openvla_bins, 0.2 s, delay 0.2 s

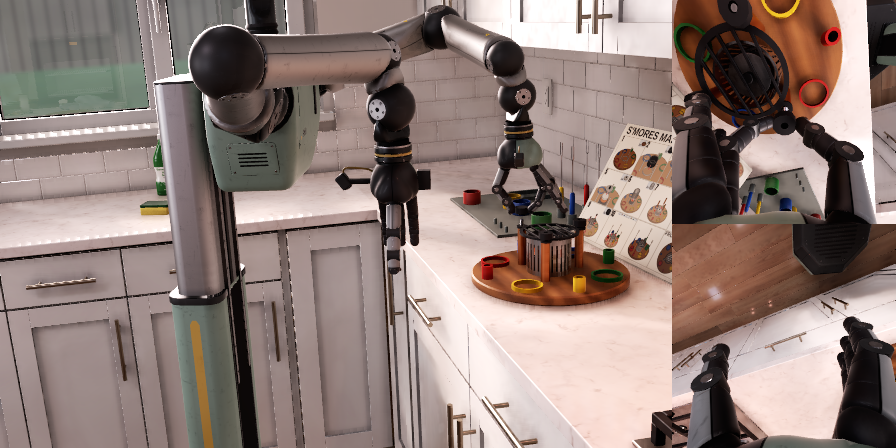R 101 42 1309, 6 96 26, 15 -26 95, 126, tips 0 -75 145, 23 74 147, 0 74 147, -23 74 147. L 393 -38 1695, 10 96 25, -95 2 31, 22, tips 0 21 144, 23 -86 142, 0 -18 146, -23 -79 145. Base. Camera 573, -7 -96 -26

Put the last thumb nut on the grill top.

128 128 128 128 128 128 255 128 128 128 128 128 128 128 128 128 128 128 128 128 128 128 127 129 128 14 128 128 128 128 128 128 128 128 128 128 128 128 128 128 128
